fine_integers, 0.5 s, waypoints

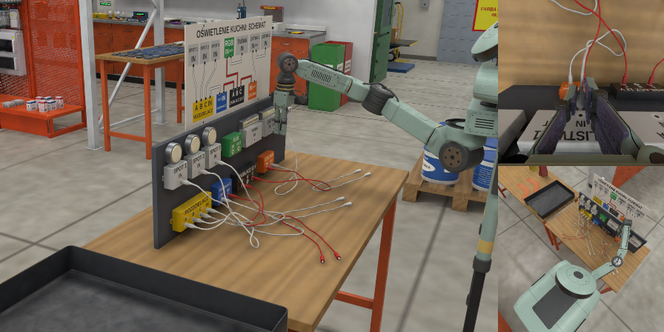R 852 50 201, 3 0 -100, -1 100 0, 10. Base. Camera 132 1888 729, 40 -86 -32, -90 -43 3
85181,5021,20100,-225,31099,48,1049,0,0,0

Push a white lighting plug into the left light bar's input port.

87352,5013,19984,-434,31098,38,0,-1,21,1
